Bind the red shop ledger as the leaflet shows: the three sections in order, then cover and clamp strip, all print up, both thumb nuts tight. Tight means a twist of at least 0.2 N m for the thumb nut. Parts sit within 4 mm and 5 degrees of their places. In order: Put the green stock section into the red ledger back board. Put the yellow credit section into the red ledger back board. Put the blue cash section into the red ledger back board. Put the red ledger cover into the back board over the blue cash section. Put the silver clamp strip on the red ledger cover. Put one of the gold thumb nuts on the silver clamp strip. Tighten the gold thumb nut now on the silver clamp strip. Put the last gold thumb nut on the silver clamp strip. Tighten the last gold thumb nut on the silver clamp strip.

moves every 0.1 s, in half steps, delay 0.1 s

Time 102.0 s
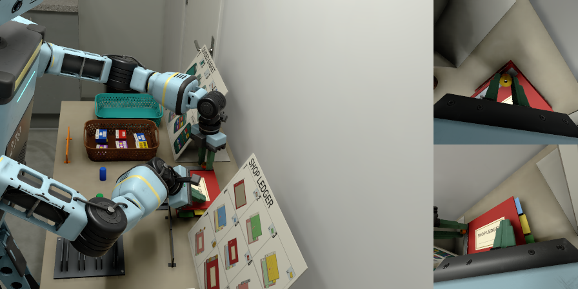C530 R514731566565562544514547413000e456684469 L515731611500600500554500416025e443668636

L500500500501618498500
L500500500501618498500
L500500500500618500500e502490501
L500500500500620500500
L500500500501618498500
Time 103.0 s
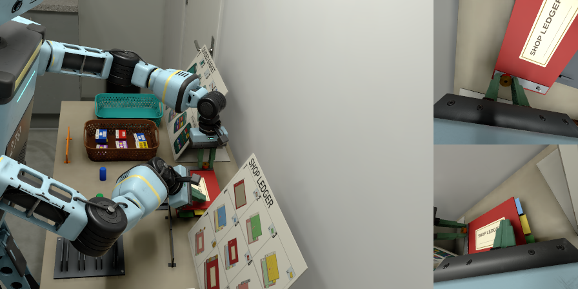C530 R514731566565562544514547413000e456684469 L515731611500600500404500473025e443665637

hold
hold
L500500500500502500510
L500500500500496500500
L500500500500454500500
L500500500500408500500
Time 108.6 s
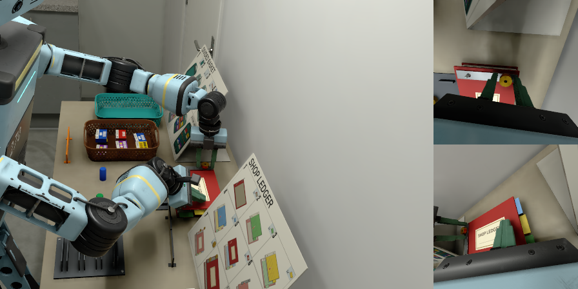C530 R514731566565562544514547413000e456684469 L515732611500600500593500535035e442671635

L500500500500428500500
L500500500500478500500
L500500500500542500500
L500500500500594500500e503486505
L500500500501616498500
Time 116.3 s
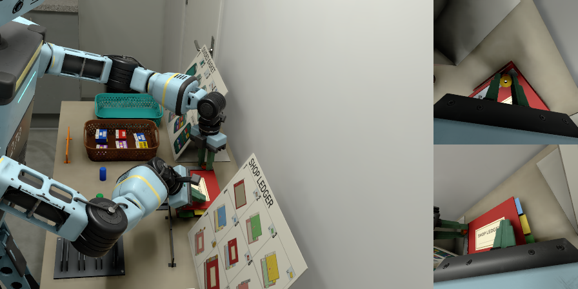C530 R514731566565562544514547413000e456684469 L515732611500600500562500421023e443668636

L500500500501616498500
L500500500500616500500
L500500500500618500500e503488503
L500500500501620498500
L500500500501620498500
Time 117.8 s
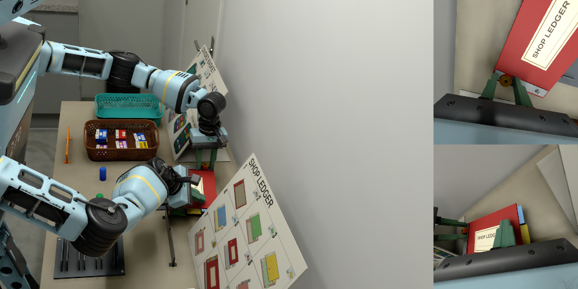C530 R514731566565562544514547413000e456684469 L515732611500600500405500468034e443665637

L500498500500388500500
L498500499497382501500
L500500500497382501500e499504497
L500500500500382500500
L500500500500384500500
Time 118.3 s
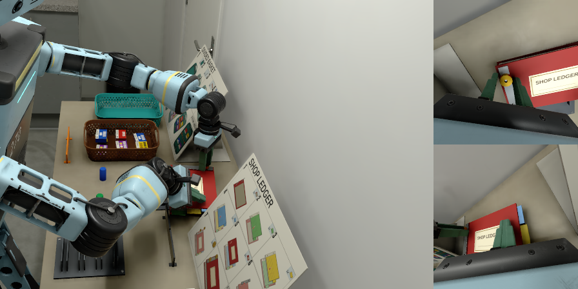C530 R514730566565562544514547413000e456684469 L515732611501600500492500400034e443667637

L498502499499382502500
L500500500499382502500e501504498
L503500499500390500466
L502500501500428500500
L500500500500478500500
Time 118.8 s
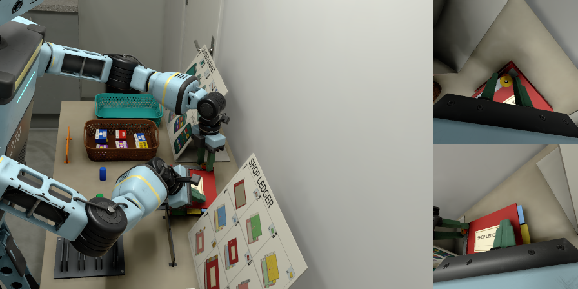C530 R514731566565562544514547413000e456684469 L515732611500600500575500434026e442669636

L500500500500542500500
L500500500500594500500
L498500499500616500500
L498500499501618498500e501488504
L500500500501618498500
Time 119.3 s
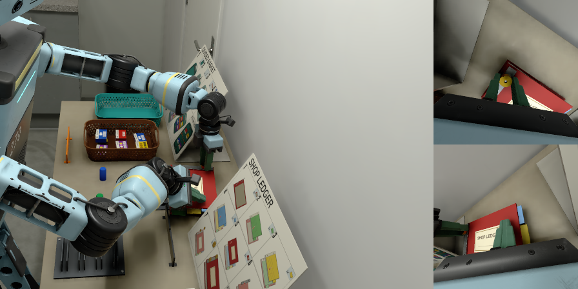C530 R514731565565562544514547413000e456684469 L515732611500600500512500401026e443667636

L500500500500620500500
L500500500500620500500
L500500500500620500500e503490503
L500500500500618500500
L499500497500612500500
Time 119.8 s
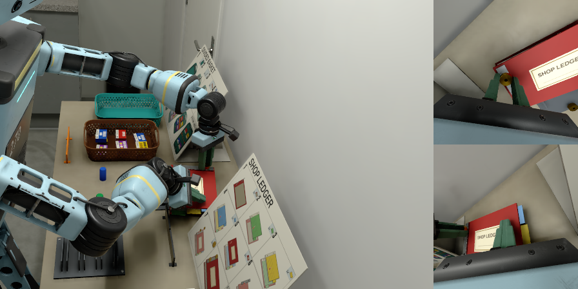C530 R514731566565562544514547413000e456684469 L515732611500600500417500445026e443665637

L499500497500572500500
hold
hold
hold
R495468496 L499500497500502500510
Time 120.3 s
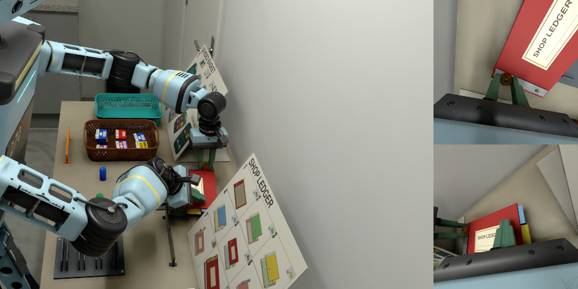C530 R514731566565562544514547413000e456684469 L515732611500600500404500473024e443665637

R491432495 L497496497500502500514
R487402496 L493474496500498500500
R478392495 L483458488500494500500
R461396486 L452468466500488500500e481486534
R442414471 L421490444500480500500e474498538
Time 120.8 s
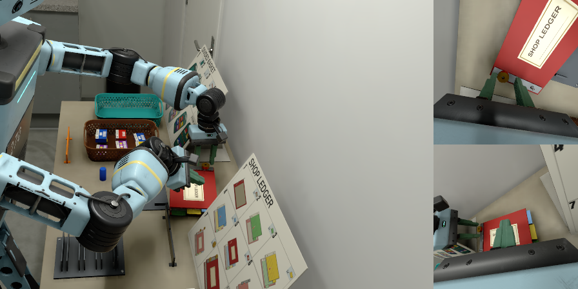C530 R509708564565562544514547413000e461674463 L512726609500600500405501470038e441663641

R421446452 L408500433499476502500
R408474440 L408500433499474502500
R402496432 L408504433499474502500
R400500431 L410502434499476502500
R405504435e481508446 L415504438499476502500
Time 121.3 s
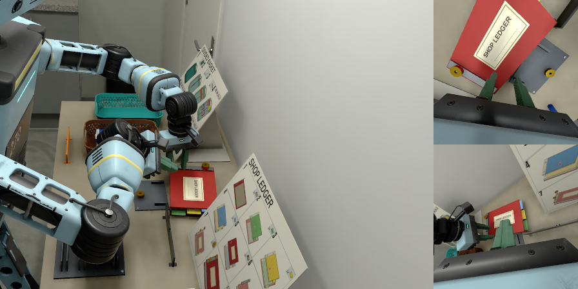C530 R483698547565562544514547413000e458674447 L486726589500600500415501448038e435666647

R413504442 L420508441499478502500
R435504454 L433510452499482502500
R458504472 L449508463500486500500e502510494
R481502488 L468504475500490500500
L481502486
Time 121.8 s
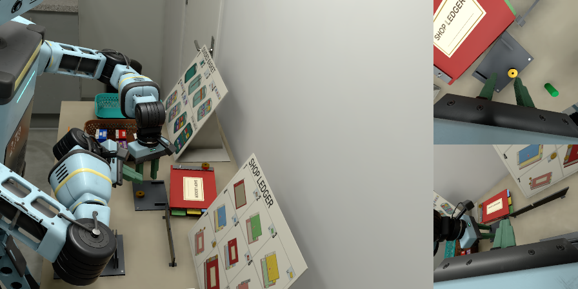C530 R468698537565562544514547413000e455675439 L470728577501600501424501436038e435670645

L492502493499498502500
hold
L500500500
hold
hold
L500526500
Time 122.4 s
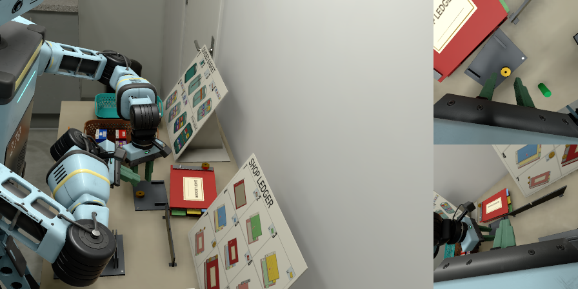C530 R468698536565562544514547413000e455675440 L469728576500600500425500434038e435670645

L503550499
L501554498
L501540498
L500528500
L500518500
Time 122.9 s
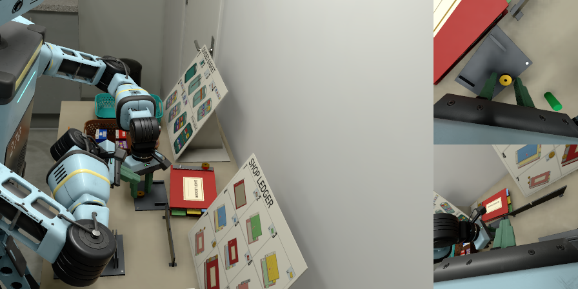C530 R468699536565562544514547413000e455675440 L469739576500600500425500434038e434675644

hold
hold
L502500501498500499462
hold
L499500502500500500500
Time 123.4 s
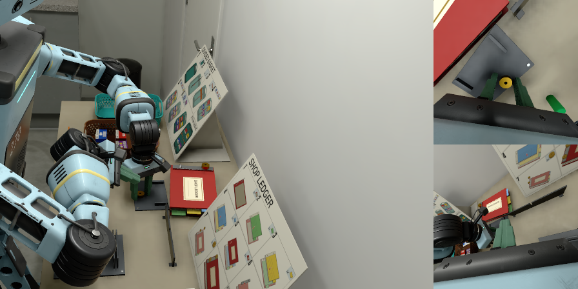C530 R468698536565562544514547413000e455675440 L469741576500600500425500434025e433676644

hold
hold
hold
L501472503500492500500
L506448508500480500500
L516448524500450500500
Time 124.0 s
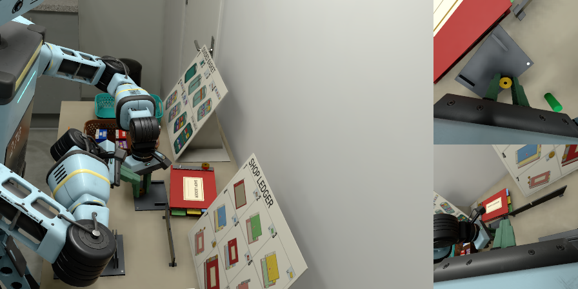C530 R468698536565562544514547413000e455675440 L469735577500600500429500429024e433674645

R507502504 L524462539500420500500e490482520
R539512529500502500500 L529470547500406500500e487484521
R575522555500506500500 L529472547499404502500
R592528567500508500500 L527478546499402502500
R594526567500508500500 L529482547502402501500
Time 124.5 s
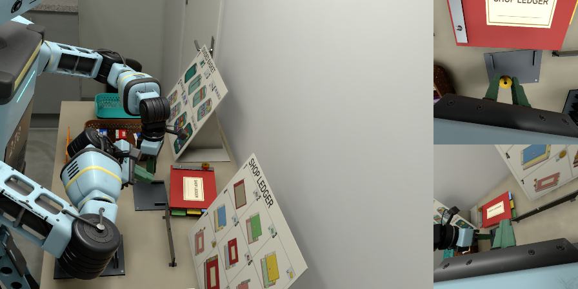C530 R482703546567562541510547412000e457676448 L476726589500600500507500400024e430671650

R592526567500508500500 L529488547502404501500
R592526567500506500500 L528494544500404500500
R586532560500506500500 L527498546500402500500e490498512
R574540552501506498500 L529500547500402500500e491496510
R548550534501504498500 L530500545500404500500e492500506
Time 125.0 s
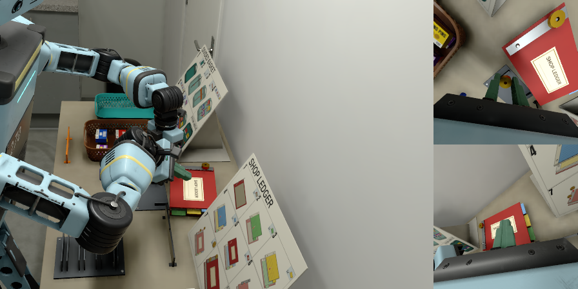C530 R507713564569562536504546412000e459677467 L485725603500600500588500453024e427671653

R526556518 L528500544500404500500e492502504
R510564507 L526506544500406500500e494506505
R503558503 L527510542500412500500e495506503
R500548500 L522510536500426500500
R500534500 L519506527501442498500
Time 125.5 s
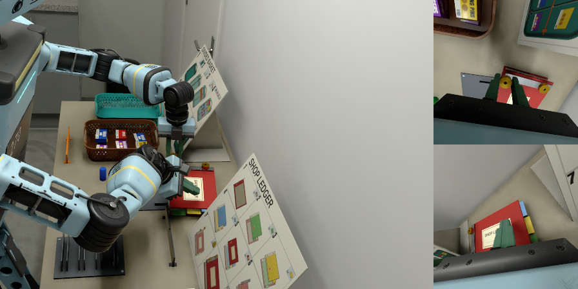C530 R509726566570562536504547412000e456683471 L491726613500600500597500525024e425672654

R498532499 L511506518500460500500
R498528499 L505504510500476500500
R500516500
L502500501502498501500
R500508500
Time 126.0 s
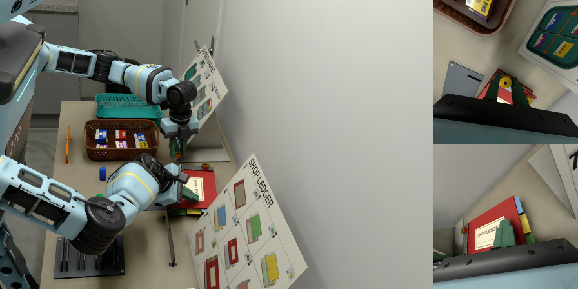C530 R509731566570562536504547412000e455686471 L492727616500600500589500545024e425673653

L502500501500500500500
hold
hold
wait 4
L507500492
L512502483
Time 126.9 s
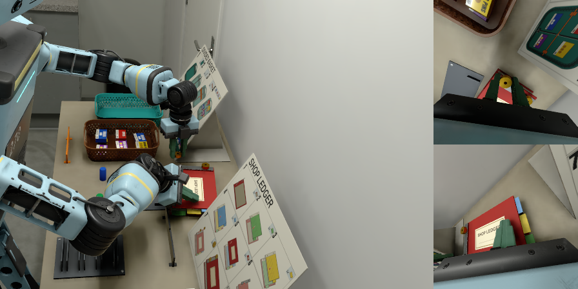C530 R509731566570562536504547412000e455686471 L492727616500600500589500545024e426673653

L513506477
L512508476
L509506484
L507506492
L503506497
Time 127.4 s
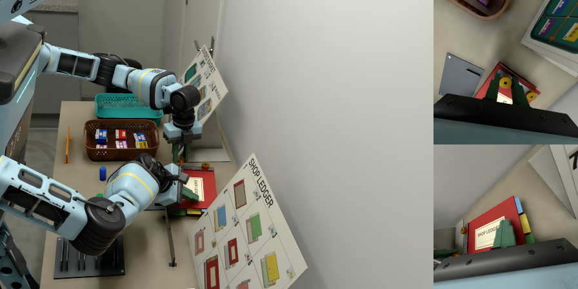C530 R509731566570562536504547412000e455686471 L495728610500600500589500545024e429674649

L501508498
L503508499
L502508501
L500506500
hold
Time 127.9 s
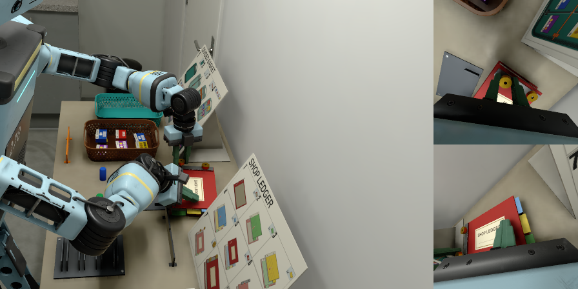C530 R509731566570561536504547412000e455686471 L495730610500600500589500545024e429675649

L502504501
hold
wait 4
L504498501
hold
hold
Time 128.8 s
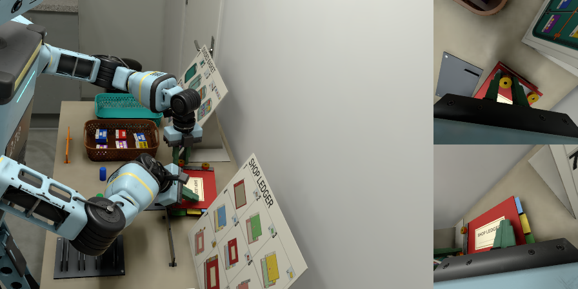C530 R509731566570561536504547412000e455686471 L495731610500600500589500545024e429675649

L502500501
L502500501500508500500
L502504501500548500500
L502506501501592498500e503486505
L502506501501614498500
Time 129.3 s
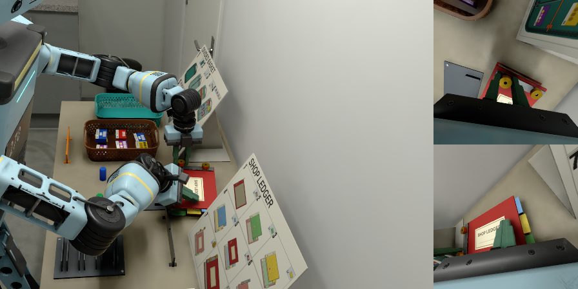C530 R509731566570561536504547412000e455686471 L496731610500600500599500511024e429674649

L502502501500618500500
L499502502500618500500
L499500502500620500500e505484506
L499500502500618500500
L499500502500618500500
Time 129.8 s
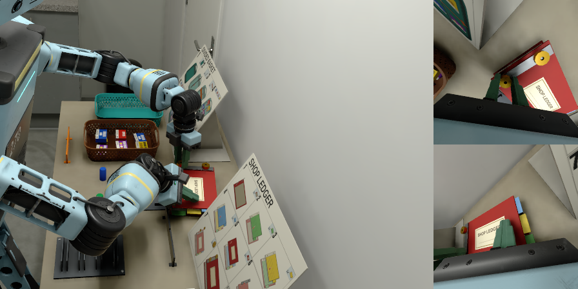C530 R509731566570561536504547412000e455686471 L496731610500600500553500415023e430670650

L499500502501618498500
L499500504501618498500e503484505
L499500504500618500500
L498500506500618500500
L498498506501618498500
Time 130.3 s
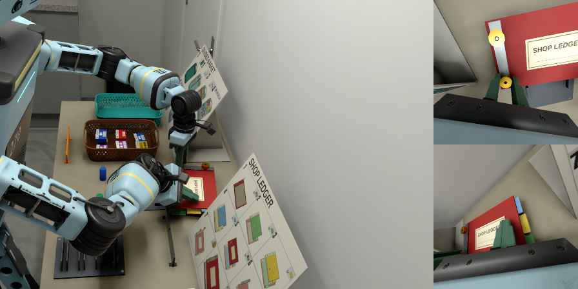C530 R509731566570561536504547412000e455686472 L496731609500600499447500415023e431668651

L500498506501618498500
L500498506503618499500e503484503
L500498506503618499500
L500498506503618499500
L502498507501618498500
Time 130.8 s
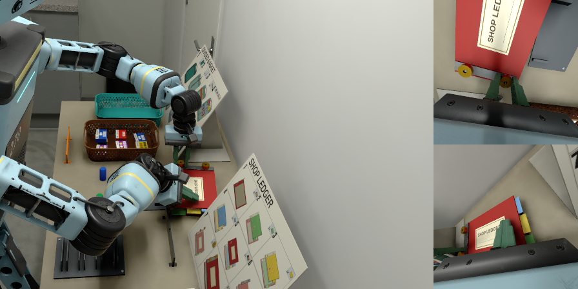C530 R509731566570561537505547412000e455686472 L496731609499600499401500510023e432665651

L503498505501618496500e501486503
L503498505501620496500
L503498505501620498500
L501498503501618498500
L501498503499618497500
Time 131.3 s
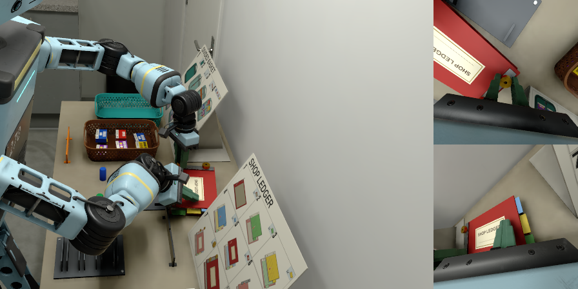C530 R509731566570561537505547412000e455686472 L496731610499600500466500594023e432663651

L501498503499610497511e501488504
L502498501499572497500
L502498501501522498500
L500498500500458500500
L500496500500408500500
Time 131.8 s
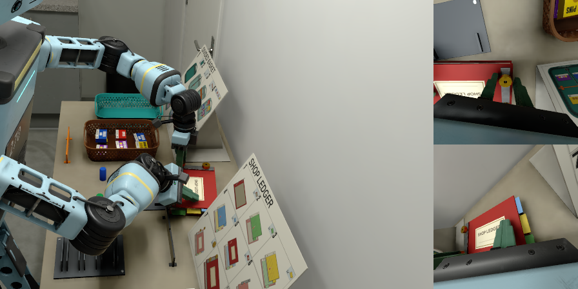C530 R509731566570561537505547412000e455686472 L496731610500600500505500600034e432661651

L500498500499386502500
L501500498499382502500e500504500
L503500499500382500500
L502500501500382500500
L500500500500380500500
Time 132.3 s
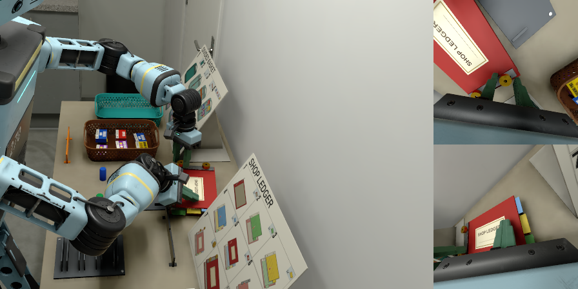C530 R509731566570561537505547412000e455686472 L496730610500600500414500550034e432664652

L500500500499382502500e498506499
L501500498499384502500
L501500498499382502500
L500500500500380500500
L502500501500382500500e498506499
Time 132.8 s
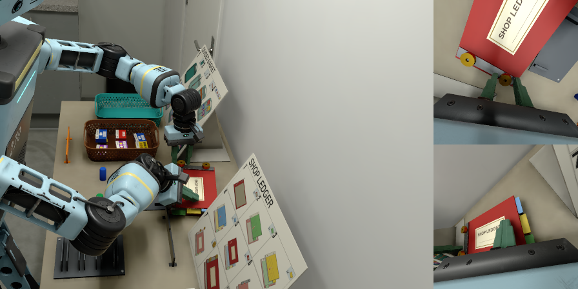C530 R509731566570561537505547412000e455686472 L496730610500600500417500444034e431666651

L500500500499382502500
L500500500499382502500
L500502500499382502500
L503500499500382500500e499508497
L503500499500382500500
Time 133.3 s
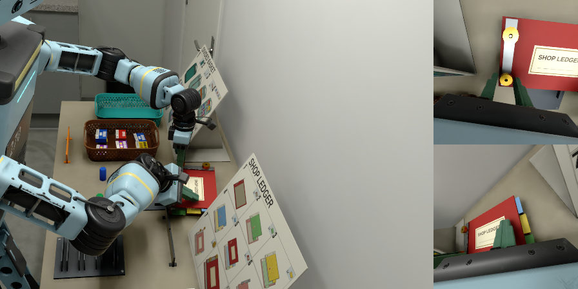C530 R509731566570561537505547412000e455686472 L496731610500600500514500401034e430669651

L501500498499382502500
L500502500499382502500
L500500500500382500500e499508497
L500500500500380500500
L502500501499382502500
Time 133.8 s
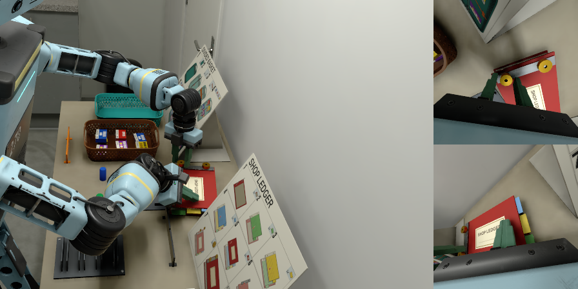C530 R509731566570561537505547412000e455686472 L496730610500600500598500480034e430672650

L502502501499382502500
L502500501500388500466e497510497
L500500500500428500500
L500500500500478500500
L500502500500542500500
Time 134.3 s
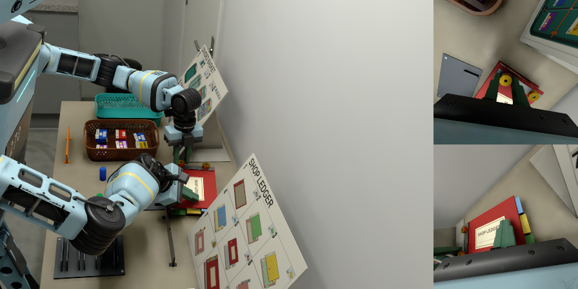C530 R509731566570561537505547412000e455686472 L496730610500600500590500543025e429674649

L500502500500594500500
L500502500500616500500
L500502500501618498500e504482508
L500502500501618498500
L498502499501620498500
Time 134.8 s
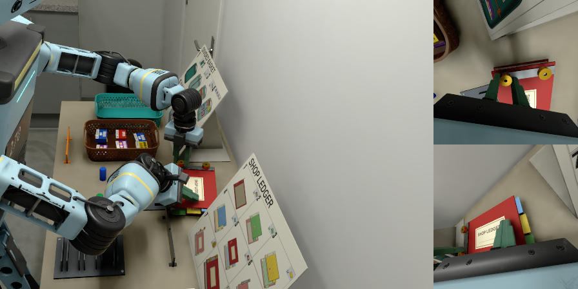C530 R509731566570561537505547412000e455686472 L496730610500600500585500447025e430671650

L498502499500618500500
L498502499500618500500
L498502499500620500500e503484503
L498502499500618500500
L498502499500618500500
